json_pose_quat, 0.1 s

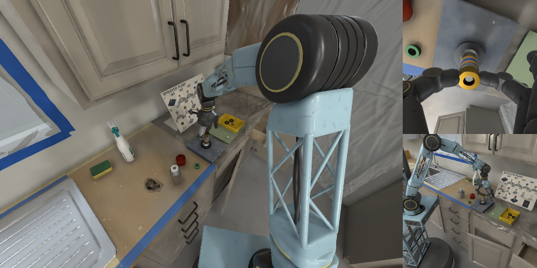R 629 292 1043, 1 0 -100, 97 -26 1, 25, tips 0 -26 157, 30 95 176, 0 22 160, -30 94 176. Base. Head 10 44. Camera 21 218 1640, 71 12 -70, 17 -99 0
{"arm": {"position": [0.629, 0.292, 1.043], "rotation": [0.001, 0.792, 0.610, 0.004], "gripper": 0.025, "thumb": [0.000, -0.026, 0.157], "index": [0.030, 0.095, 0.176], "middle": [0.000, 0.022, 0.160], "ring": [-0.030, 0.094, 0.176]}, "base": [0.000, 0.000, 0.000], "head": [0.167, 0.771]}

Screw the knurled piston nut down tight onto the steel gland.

{"arm": {"position": [0.630, 0.288, 1.042], "rotation": [0.000, 0.902, 0.432, 0.000], "gripper": 0.010, "thumb": [0.000, -0.006, 0.146], "middle": [0.000, -0.012, 0.137]}}
